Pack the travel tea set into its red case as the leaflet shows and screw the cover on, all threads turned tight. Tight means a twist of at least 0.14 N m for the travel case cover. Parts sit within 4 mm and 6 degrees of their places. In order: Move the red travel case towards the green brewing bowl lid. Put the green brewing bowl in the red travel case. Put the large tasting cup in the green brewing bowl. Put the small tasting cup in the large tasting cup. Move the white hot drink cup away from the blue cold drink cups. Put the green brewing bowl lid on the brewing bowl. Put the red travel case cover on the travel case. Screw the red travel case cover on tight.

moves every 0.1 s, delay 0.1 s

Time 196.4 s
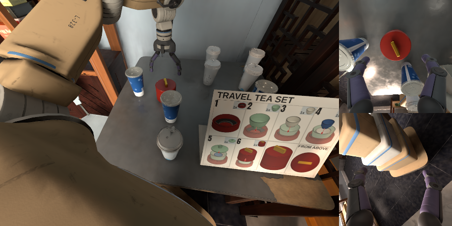C552 R577643217436575515574556537126t500426646i500574647e611572158 L494590386500600500598500479123t500570646i500431646e462513342

hold
hold
hold
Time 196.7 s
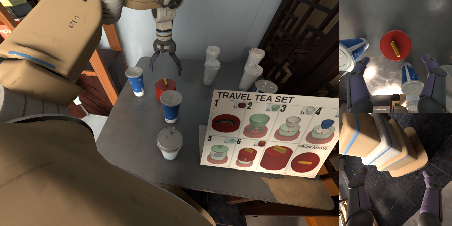C552 R577643217436575515574556537126t500426646i500574647e611572158 L494590386500600500598500479123t500570646i500431646e462513342

done
